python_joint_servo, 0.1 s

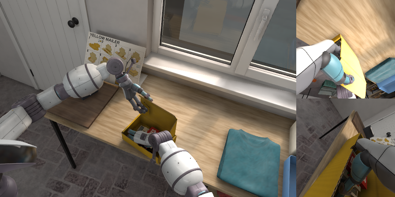R joints 82 50 -73 104 73 -42 -48, 720 -116 764, 41 -1 -91, 3 100 0, 119, tips 19 -35 138, 28 155 134, 5 147 140. L joints 92 23 -54 78 93 -87 126, 802 -78 988, -20 -95 -25, -2 -25 97, 72, tips 26 -15 154, 28 -110 154, 6 -104 154. Torso joints 421. Base. Camera 101 -394 1895, 61 27 -75, 43 -90 3
right.servo_j([1.437, 0.869, -1.274, 1.817, 1.280, -0.730, -0.840])
right.gripper.move(0.119)
right.move_thumb(0.019, -0.035, 0.138)
right.move_index(0.028, 0.155, 0.134)
right.move_middle(0.005, 0.147, 0.140)
left.servo_j([1.611, 0.403, -0.941, 1.362, 1.628, -1.517, 2.195])
left.gripper.move(0.072)
left.move_thumb(0.026, -0.015, 0.154)
left.move_index(0.028, -0.110, 0.154)
left.move_middle(0.006, -0.104, 0.154)
torso.move(0.421)
base.move(0.000, 0.000, 0.000)

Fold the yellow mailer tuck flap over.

right.servo_j([1.424, 0.864, -1.282, 1.808, 1.271, -0.710, -0.866])
right.move_thumb(0.021, -0.029, 0.142)
right.move_index(0.029, 0.152, 0.136)
right.move_middle(0.006, 0.151, 0.139)
left.servo_j([1.547, 0.458, -0.920, 1.486, 1.536, -1.377, 2.062])
left.gripper.move(0.059)
left.move_thumb(0.015, -0.011, 0.153)
left.move_index(0.032, -0.097, 0.154)
